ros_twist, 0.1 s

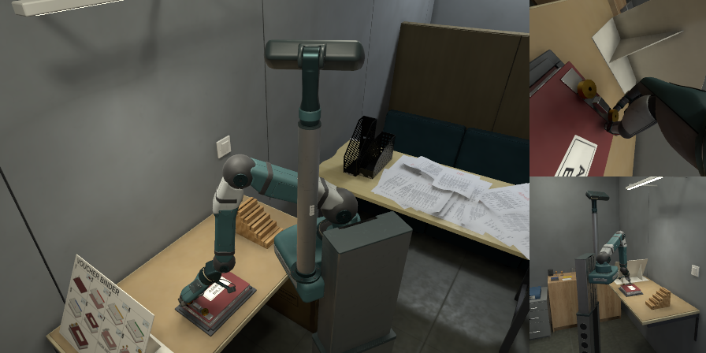R 205 503 65, 45 15 -88, -30 95 1, 12, tips 15 27 124, 16 65 126, 6 43 74. Base. Camera -771 536 1188, 79 -28 -54, -36 -93 -4

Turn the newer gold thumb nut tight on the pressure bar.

twist: {linear: {x: 0.007, y: -0.003, z: 0.002}, angular: {x: -0.04, y: 1.26, z: -1.55}}
gripper: {position: 0.000}
thumb: {thumb_x: 0.000, thumb_y: 0.044, thumb_z: -0.010}
index: {index_x: 0.000, index_y: -0.056, index_z: -0.009}
middle: {middle_x: 0.000, middle_y: 0.000, middle_z: -0.031}
cmd_vel: {linear: {x: 0.000, y: 0.000}, angular: {z: 0.00}}
